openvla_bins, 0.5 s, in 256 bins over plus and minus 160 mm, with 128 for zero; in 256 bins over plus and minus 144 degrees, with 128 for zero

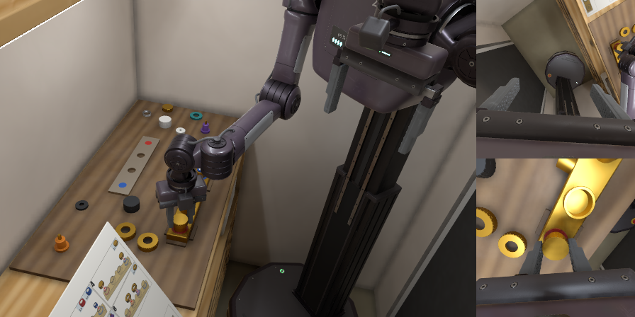R -144 152 998, -11 79 61, 92 -14 36, 38. L 178 -50 553, -11 79 61, -70 -50 52, 110. Base. Camera 809, 11 -79 -61

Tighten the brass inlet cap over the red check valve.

128 128 128 123 162 155 123 128 128 128 128 128 128 255 128 128 128
